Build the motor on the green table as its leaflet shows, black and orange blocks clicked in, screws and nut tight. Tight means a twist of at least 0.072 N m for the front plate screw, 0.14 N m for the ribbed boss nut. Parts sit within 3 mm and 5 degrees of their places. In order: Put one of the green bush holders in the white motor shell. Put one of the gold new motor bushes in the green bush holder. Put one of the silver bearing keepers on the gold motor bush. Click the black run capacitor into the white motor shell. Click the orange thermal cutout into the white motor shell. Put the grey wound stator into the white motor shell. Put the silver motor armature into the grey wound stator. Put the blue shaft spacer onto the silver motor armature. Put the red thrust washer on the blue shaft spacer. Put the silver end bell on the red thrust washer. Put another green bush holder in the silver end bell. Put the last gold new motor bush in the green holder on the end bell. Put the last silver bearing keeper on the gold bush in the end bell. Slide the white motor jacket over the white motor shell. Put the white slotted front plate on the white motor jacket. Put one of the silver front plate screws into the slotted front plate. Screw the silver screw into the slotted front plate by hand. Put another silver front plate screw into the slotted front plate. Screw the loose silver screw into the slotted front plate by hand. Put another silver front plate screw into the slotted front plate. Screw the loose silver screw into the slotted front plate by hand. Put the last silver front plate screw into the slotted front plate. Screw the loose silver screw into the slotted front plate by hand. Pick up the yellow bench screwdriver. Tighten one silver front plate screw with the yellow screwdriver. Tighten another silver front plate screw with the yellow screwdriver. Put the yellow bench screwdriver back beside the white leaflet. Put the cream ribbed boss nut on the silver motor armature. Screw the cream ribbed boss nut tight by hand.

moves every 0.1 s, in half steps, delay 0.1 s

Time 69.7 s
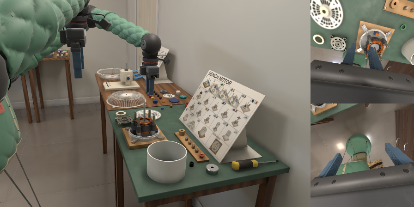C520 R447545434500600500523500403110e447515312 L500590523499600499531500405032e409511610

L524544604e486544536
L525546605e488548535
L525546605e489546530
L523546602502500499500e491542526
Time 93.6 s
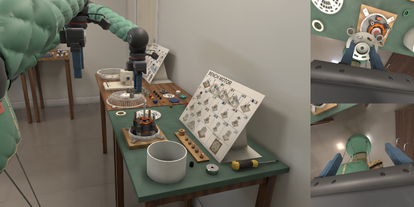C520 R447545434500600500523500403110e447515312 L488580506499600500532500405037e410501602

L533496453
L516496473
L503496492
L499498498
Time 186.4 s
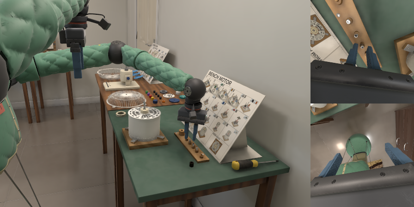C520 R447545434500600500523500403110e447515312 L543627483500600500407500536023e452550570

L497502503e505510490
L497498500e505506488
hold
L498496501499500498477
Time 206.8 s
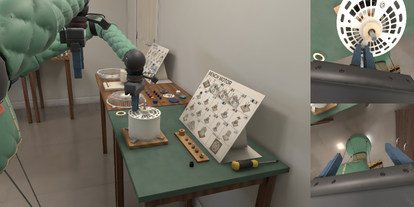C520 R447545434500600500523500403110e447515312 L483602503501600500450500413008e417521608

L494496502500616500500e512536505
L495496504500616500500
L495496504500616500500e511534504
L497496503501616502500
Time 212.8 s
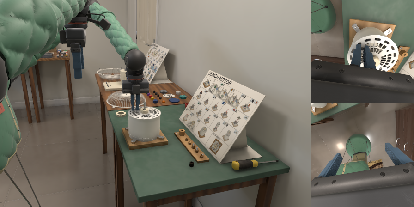C520 R447545434500600500523500403110e447515312 L483602504500600500598500520008e413498598

hold
L497498500499526498500
L497498500499570498500e513534512
L497498500500602500500
L497498500500614500500e517552522
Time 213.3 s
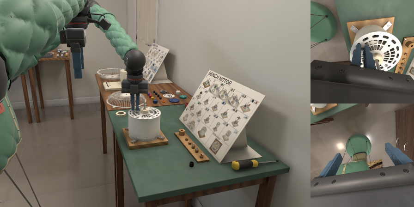C520 R447545434500600500523500403110e447515312 L483602504500600500598500479008e414503600

L497498500500618500500
L496498501498616501500e514548519
L496498501498618501500
L496498501500618500500e513544515
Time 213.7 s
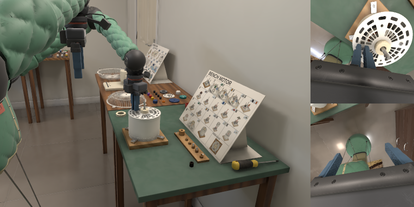C520 R447545434500600500523500403110e447515312 L483602504500600500550500414008e415512605

L496498501500618500500
L496498501500618500500e513544512
L496498501498618501500e514542509
L496498501500618500500
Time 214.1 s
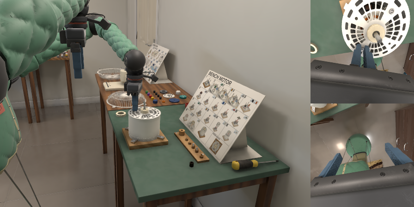C520 R447545434500600500523500403110e447515312 L483602504501600500470500405008e416519608

L496498501500618500500e514540507
L497498503501618502500
L497498503501620502500e511534506
L497498503500616500500
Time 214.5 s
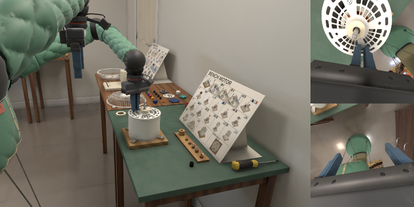C520 R447545434500600500523500403110e447515312 L483602504500600500409500459008e418525610

L497498503500616500500e510532505
L497496503500616500500
L497496503500616500500e510528502
L497496503500618500500
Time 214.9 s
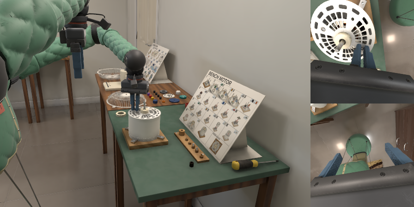C520 R447545434500600500523500403110e447515312 L483602504500600499408500540008e418531612

L497496503502614499500e510526499
L497496503502614499500
L497496503500614500500e508526501
L497496503500614500500
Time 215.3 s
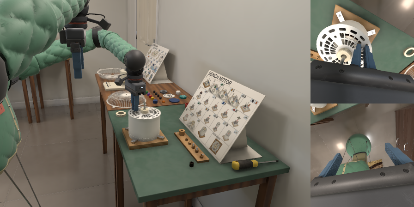C520 R447545434500600500523500403110e447515312 L483602504500600500468500595008e419536612

L497496503500616500500e508524501
L497496503500616500500
L498496501500616500500e509520498
L498496501500618500500
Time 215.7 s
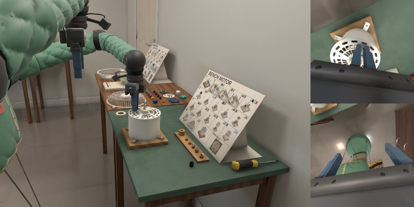C520 R447545434500600500523500403110e447515312 L483602504500600500549500587008e420540613

L498496501500590500500
L497496503500544500500
hold
hold
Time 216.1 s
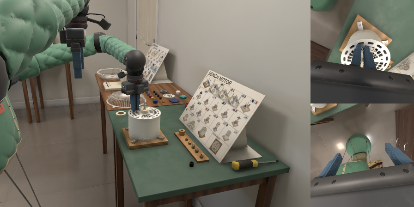C520 R447545434500600500523500403110e447515312 L483602504500600500579500561008e420543613

L498496501500500500500
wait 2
L498496501499500498510
L498496501499500498506
hold
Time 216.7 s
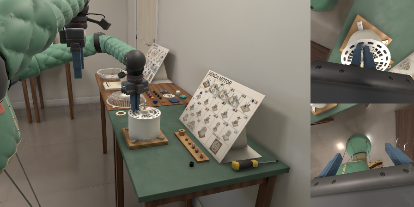C520 R447545434500600500523500403110e447515312 L483602504500600500580500561018e420543613

hold
L496498501
hold
L497498503500476500500e503494495
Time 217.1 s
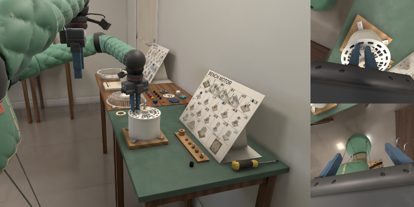C520 R447545434500600500523500403110e447515312 L483602504500600500580500561014e420543614

L498498501500430500500
L498496501500396500500e503484492
L497496500500384500500
L497496500500384500500e503484492
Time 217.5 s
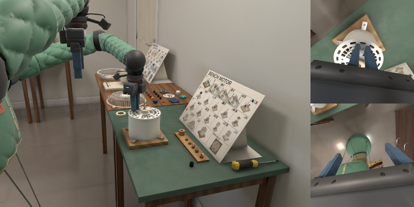C520 R447545434500600500523500403110e447515312 L483602504500600500529500596014e420539613

L496500501500384500500
L498496501500382500500e502482493
L498496501500384500500
L498496501500382500500e502478490
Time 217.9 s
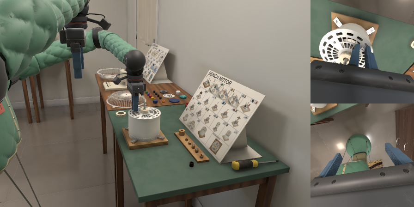C520 R447545434500600500523500403110e447515312 L483602504500600500449500586014e419535612

L496498501500384500500
L496496501500384500500e501480492
L498498501500384500500
L498496501500382500500e502478490
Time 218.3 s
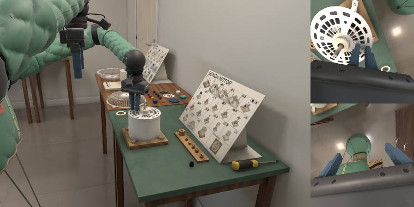C520 R447545434500600500523500403110e447515312 L483602504500600500402500521014e418530611

L498498501500382500500
L498496501500382500500e501476489
L497498503500384500500
L496498501500386500500e501476489
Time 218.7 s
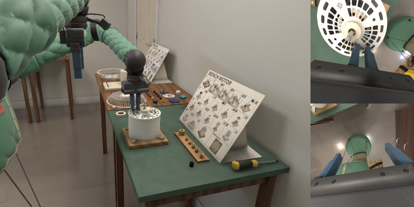C520 R447545434500600500523500403110e447515312 L483602504500600500419500441014e417524609

L497498500499382498500
L498498501500384500500e501474486
L498496501500384500500
L498496501500382500500e501472483
